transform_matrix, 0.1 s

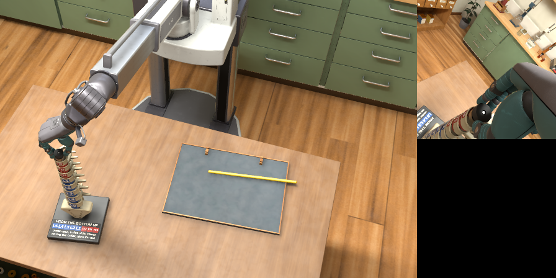R 853 -62 373, 0 -1 -100, 30 -96 1, 20, tips 14 27 122, 24 63 123, 6 63 123, -8 28 66, -17 31 57. Base. Camera 1570 564 1615, -58 -15 -80, -29 96 3
matrix: 0.955 0.295 0.004 0.853 0.295 -0.955 -0.011 -0.062 0.000 0.011 -1.000 0.373; gripper: 0.020; thumb: 0.014 0.027 0.122; index: 0.024 0.063 0.123; middle: 0.006 0.063 0.123; ring: -0.008 0.028 0.066; little: -0.017 0.031 0.057
base: 0.000 0.000 0.000

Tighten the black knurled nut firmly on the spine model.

matrix: 0.949 0.316 0.003 0.853 0.316 -0.949 -0.011 -0.061 -0.001 0.012 -1.000 0.374; gripper: 0.006; thumb: 0.015 0.029 0.121; index: 0.024 0.062 0.122; middle: 0.006 0.062 0.122; ring: -0.008 0.028 0.067
